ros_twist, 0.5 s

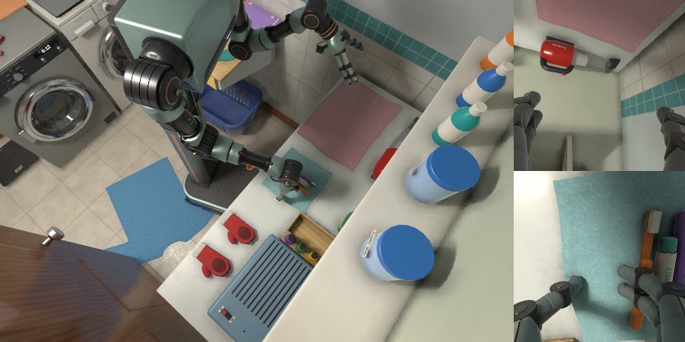R 428 -172 881, 2 5 -100, 34 94 6, 40, tips 0 -29 146, 12 28 147, -12 28 147. L 520 241 1218, 77 0 -64, -1 100 0, 126, tips 0 75 145, 12 -74 147, -12 -74 147. Base. Camera 433 -559 2033, -12 35 -93, 94 33 0

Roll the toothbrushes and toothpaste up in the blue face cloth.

right_twist: {linear: {x: 0.000, y: 0.000, z: -0.005}, angular: {x: 0.00, y: 0.00, z: 0.00}}
right_gripper: {position: 0.038}
right_thumb: {thumb_x: 0.000, thumb_y: 0.006, thumb_z: -0.001}
right_index: {index_x: 0.000, index_y: -0.005, index_z: -0.001}
right_middle: {middle_x: 0.000, middle_y: -0.005, middle_z: -0.001}
left_twist: {linear: {x: 0.000, y: 0.000, z: 0.000}, angular: {x: 0.00, y: 0.00, z: 0.00}}
left_gripper: {position: 0.126}
left_thumb: {thumb_x: 0.000, thumb_y: 0.000, thumb_z: 0.000}
left_index: {index_x: 0.000, index_y: 0.000, index_z: 0.000}
left_middle: {middle_x: 0.000, middle_y: 0.000, middle_z: 0.000}
cmd_vel: {linear: {x: 0.000, y: 0.000}, angular: {z: 0.000}}
